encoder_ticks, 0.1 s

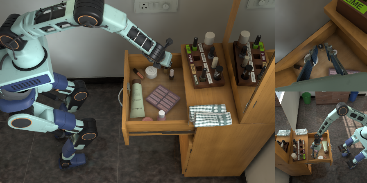R joints 31 60 18 92 36 23 77, 628 -57 698, 34 38 -86, 74 -68 -1, 29. Torso joints 291. Base. Camera 281 -912 1817, 12 55 -83, 95 -30 -6
2402,2733,2254,3091,2458,2311,2921,29,291,0,0,2048

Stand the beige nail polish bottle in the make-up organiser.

2401,2741,2256,3088,2460,2304,2918,29,291,0,0,2048
